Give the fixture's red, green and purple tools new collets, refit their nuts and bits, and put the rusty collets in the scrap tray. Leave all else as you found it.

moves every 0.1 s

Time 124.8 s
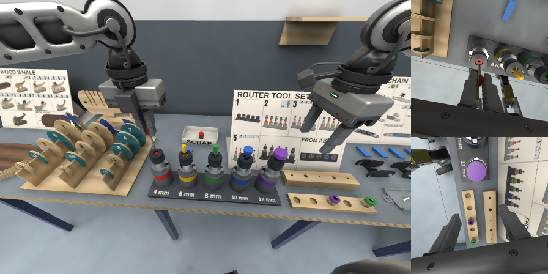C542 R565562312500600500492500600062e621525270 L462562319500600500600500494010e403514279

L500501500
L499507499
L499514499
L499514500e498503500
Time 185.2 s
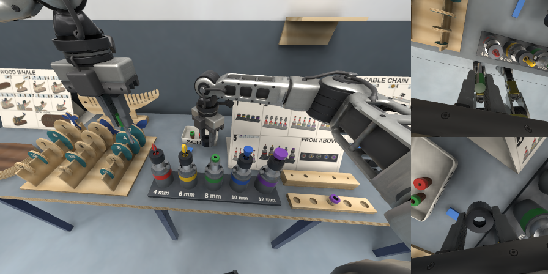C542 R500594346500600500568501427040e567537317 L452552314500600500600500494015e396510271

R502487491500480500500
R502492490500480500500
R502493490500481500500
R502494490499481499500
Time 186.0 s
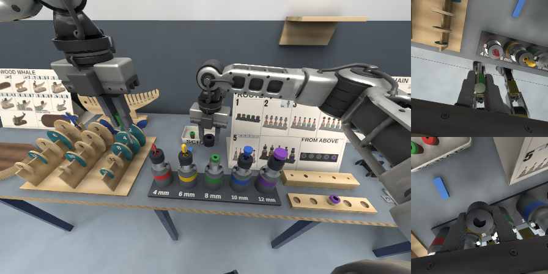C542 R502587338500600500597500478040e571534316 L452552314500600500600500494015e395510271

R501494490500481500500
R501494490500480500500
R502493491500480500500
R502493491500481500500
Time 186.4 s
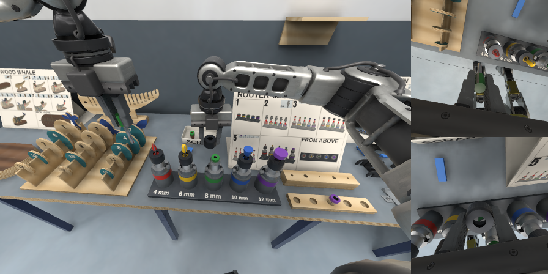C542 R503585334500600500600500503040e572533315 L452552314500600500600500494015e396510271

R502493491500481500500
R502493490500480500500
R502493490500480500500
R502494490500481500500e502495499
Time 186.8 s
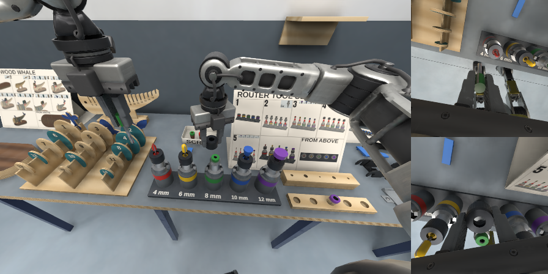C542 R504582329500600500594500535040e574532315 L452552314500600500600500494015e395510271

R502494490500481500500e502495499
R502494490500480500500e502497499
R502493490500480500500e501497499
R502493491500481500500e501497499
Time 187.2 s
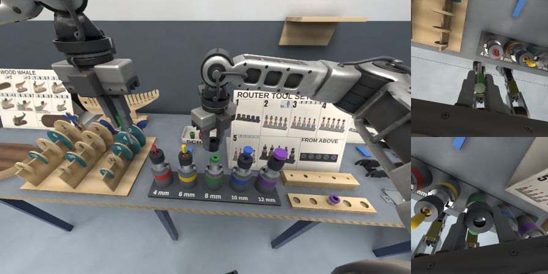C542 R504579325500600500579500561040e575531314 L452552314500600500600500494015e395510271

R502493491500481500500e502497499
R502494490500480499500
R502493490500480499500
R501493490500481500500
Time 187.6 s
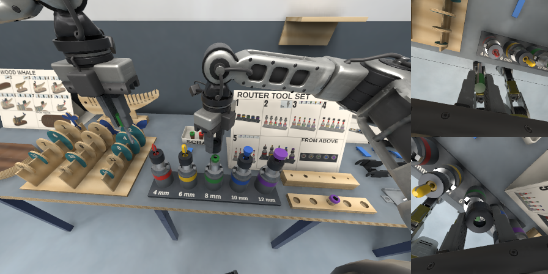C542 R505576321500600500558500581040e576530314 L452552314500600500600500494015e395510271

R502493490500481500500
R502494491500480500500
R502496491500481500500
R501505493499487500500
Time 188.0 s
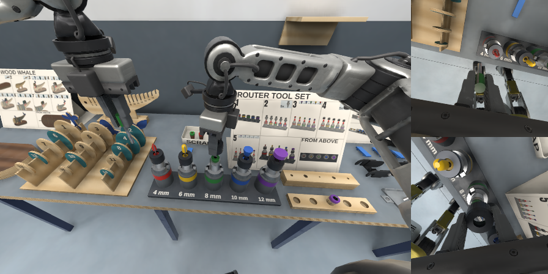C542 R506574317500600500533500594040e577530313 L452552314500600500600500494015e395510271

R501514496499492500500
R501512499
hold
hold
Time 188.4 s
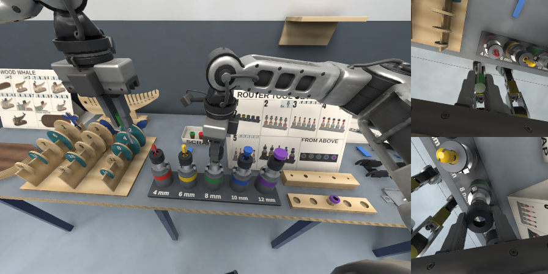C542 R506578316500600499526501597040e578532313 L452552314500600500600500494015e395510271

hold
R499509500501499500500
R498517500501498500500
R498517499
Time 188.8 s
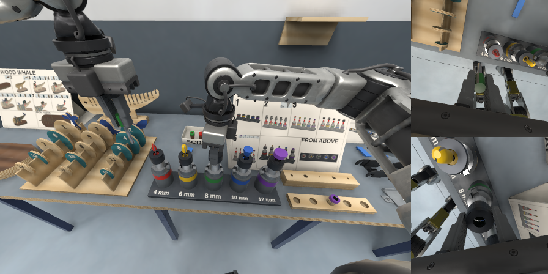C542 R506583316500600500524500597040e577534314 L452552314500600500600500494015e395510271

R500512500
hold
R500502500
R500501500500500500500
hold
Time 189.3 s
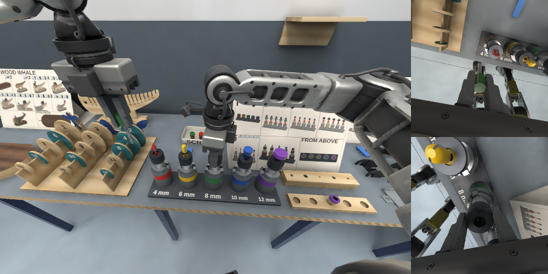C542 R506585316500600500524500597040e578535314 L452552314500600500600500494015e395510271

R500500500500504500500
R500501500500523500500
R500501500500543500500e499497500
R500501500500553500500
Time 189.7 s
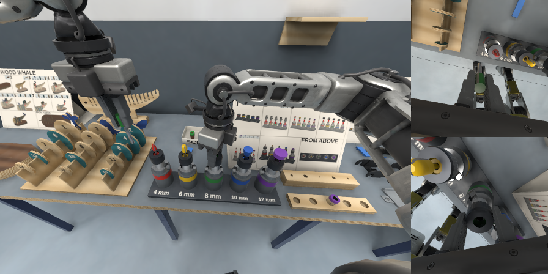C542 R506585316500600499554500584040e578535314 L452552314500600500600500494015e395510271

R500501500500556500500
R500501499500556500500
R500501499500556500500e500496499
R500501499500556500500
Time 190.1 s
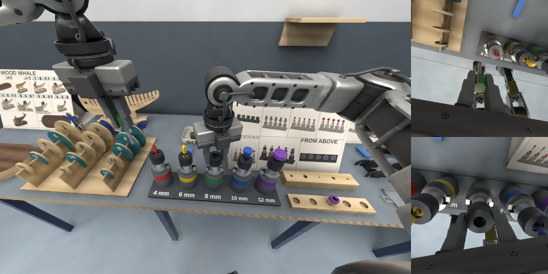C541 R506585316500600500598500519040e578533313 L452552314500600500600500494015e395510271

R500501499500556500500
R500501499500555500500
R500501499500556500500
R499501499499556500500
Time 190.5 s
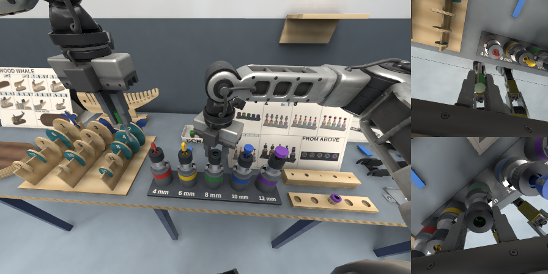C542 R506583316500600500581500441040e578531313 L452550314500600500600500494015e396509271

R499501499499556501500
R500501499500556500500e501495500
R500501500500556500500
R500501500500555501500
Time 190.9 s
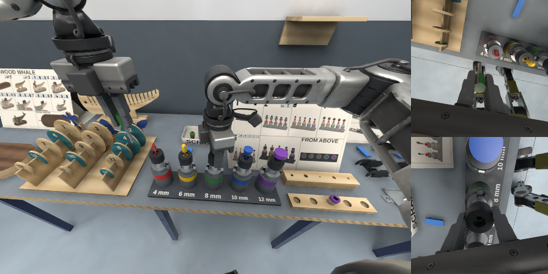C542 R506585316500600500522500402040e578531313 L452551314500600500600500494015e396510271

R500501500500556501500
R500501500500556501500
R500501500500556500500
R500501500500556500500e499496500
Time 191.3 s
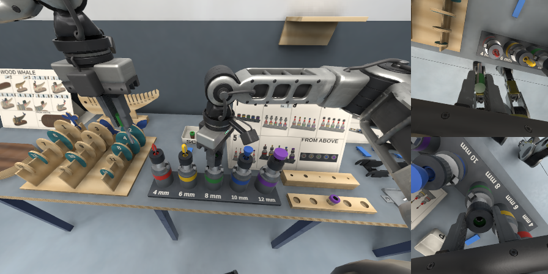C541 R506585316500600500436500424040e578531313 L452552314500600500600500494015e395510271

R500501500500556501500
R500501500500556501500
R500501500500556500500
R500501501500556500500e501494499
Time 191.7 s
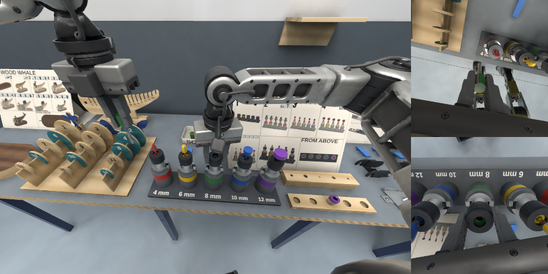C542 R506585316500600500400500495040e578530313 L452552314500600500600500494015e395510271

R500501501500556500500
R501501500500556501500
R501501500500556501500
R500501500500556500500
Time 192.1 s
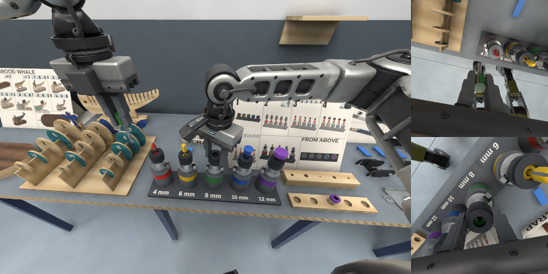C542 R506584316500600500422500562040e578528313 L452551314500600500600500494015e396510271

R500501500500552500500
R501501500500533500500
hold
R501501500500502500500
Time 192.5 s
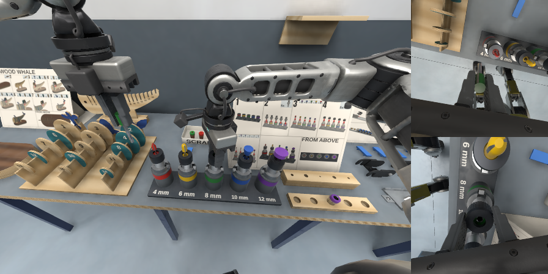C542 R506584316500600500470500595040e578527313 L452551314500600500600500494015e396510271

hold
R501501500500500500515
hold
hold
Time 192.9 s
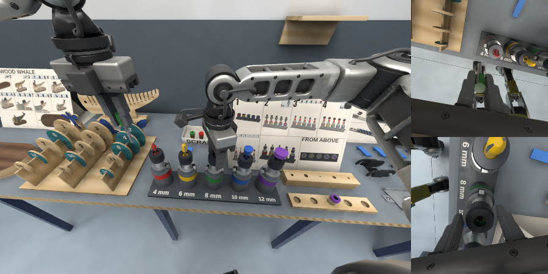C542 R506585316500600500471500596055e578527313 L452551314500600500600500494015e396510271

R500500500
R500500500500496500500
R500500500500477500500
R500500500500456500500
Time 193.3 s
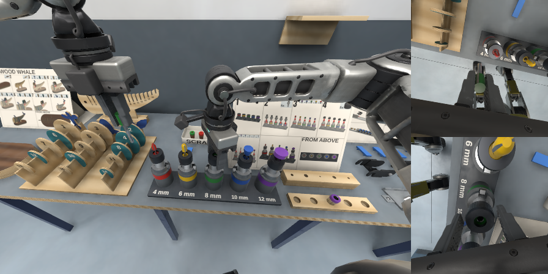C542 R506585316500600500458500591055e578528313 L452551314500600500600500494015e396510271

R500500500501445500500e499499500
R500499500501443500500
R500499500501443500500
R500500500500443500500
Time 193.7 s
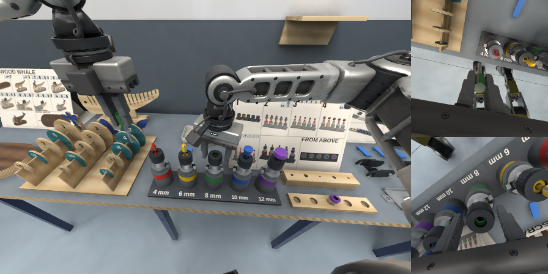C541 R506585316500600500405500531055e578529313 L452551314500600500600500494015e396510271

R500500500500443500500
R500500500500443500500
R500500500501443500500
R500500501501443500500e500499500
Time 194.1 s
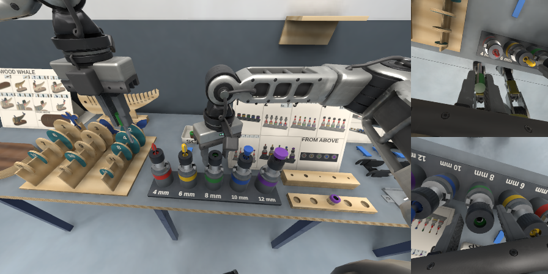C542 R506585316500600500408500460055e578531313 L452551314500600500600500494015e396510271

R500501500500443500500
R500500500500443500500
R500500500500443500500
R500500500501443500500
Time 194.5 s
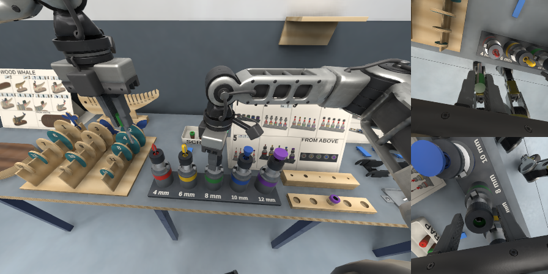C542 R506585316500600500479500402055e578532313 L452552314500600500600500494015e396510271

R500500500501443500500
R500500500500443500500
R500500500500443499500e500499500
R500500500500443499500
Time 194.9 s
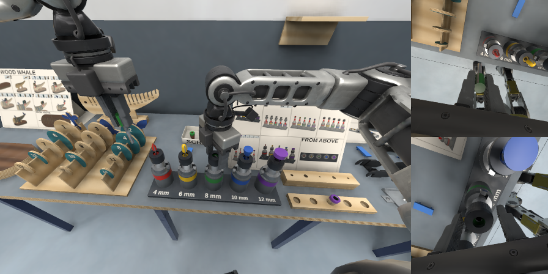C541 R506585316500600500550500413055e578533313 L452552314500600500600500494015e396510271

R500500500500443500500
R500500500500444500500
R500500500500444500500
R499500500500443500500e501499500
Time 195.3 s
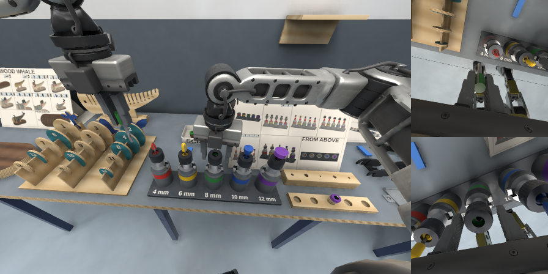C542 R506584316500600500599500489055e578533313 L452550314500600500600500494015e396509271

R500500500500443500500
R500500500501443500500
R500500500500443500500
R500500500500444500500
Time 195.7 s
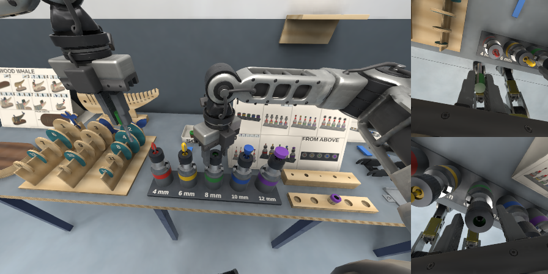C542 R506584316500600500581500558055e578533313 L452550314500600500600500494015e396509271

R500500500500450500500
R500500500501458500500e500497500
R500500500500475500500
hold
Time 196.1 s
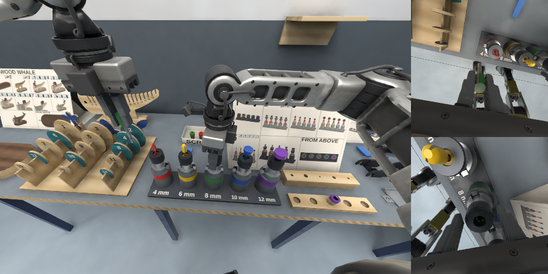C541 R506585316500600500525500597055e578534314 L452551314500600500600500494015e396510271

hold
R500500500500500500460
R500500500501500500460
R500500500501500500460
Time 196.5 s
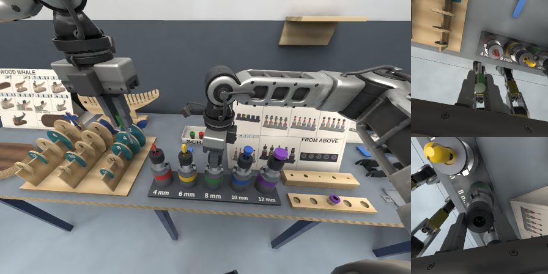C542 R506585316500600500524500597041e578534313 L452552314500600500600500494015e396510271

R500500500500500500490
R500500500500504500490
R500500500500523500490
R500500499500543500500
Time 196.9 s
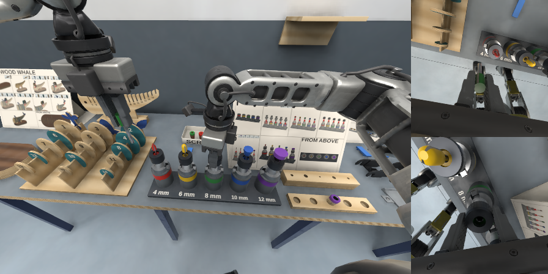C542 R506585316500600500537500593040e578534313 L452552314500600500600500494015e396510271

R500500500500554500500
R500500500500556500500
R500500500500556500500
R500500500500556500500
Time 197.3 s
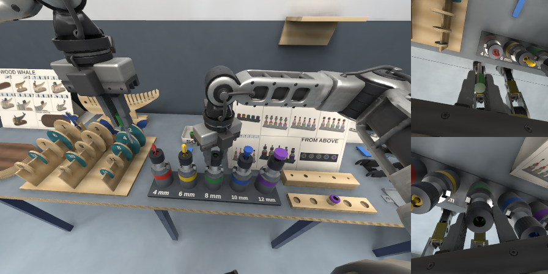C542 R506585316500600500592500538040e578534313 L452552314500600500600500494015e396510271

R500500500500556500500e499496500
R500500500500556500500
R500500500499556500500
R500500500499556500500
